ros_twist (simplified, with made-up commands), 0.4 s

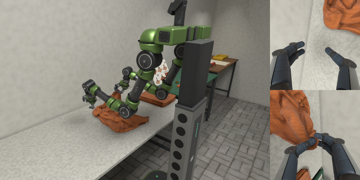R 620 -88 1010, 73 3 -68, 68 -1 73, 0, tips 0 -5 140, 12 6 143, -12 8 144. L 648 227 981, 70 -27 -66, -70 -8 -71, 56, tips 0 37 146, 12 -36 146, -12 -36 147. Base. Camera -517 1145 1670, 56 -74 -36, -79 -61 3

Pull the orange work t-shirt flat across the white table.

right_twist: {linear: {x: 0.034, y: -0.135, z: -0.001}, angular: {x: -0.02, y: -0.01, z: -0.01}}
right_gripper: {position: 0.000}
right_thumb: {thumb_x: 0.000, thumb_y: 0.000, thumb_z: 0.000}
right_index: {index_x: 0.000, index_y: 0.000, index_z: 0.000}
right_middle: {middle_x: 0.000, middle_y: 0.000, middle_z: 0.000}
left_twist: {linear: {x: -0.035, y: -0.054, z: -0.018}, angular: {x: 0.01, y: 0.02, z: -0.09}}
left_gripper: {position: 0.056}
left_thumb: {thumb_x: 0.000, thumb_y: 0.000, thumb_z: 0.000}
left_index: {index_x: 0.000, index_y: 0.000, index_z: 0.000}
left_middle: {middle_x: 0.000, middle_y: 0.000, middle_z: 0.000}
cmd_vel: {linear: {x: 0.000, y: 0.000}, angular: {z: 0.000}}
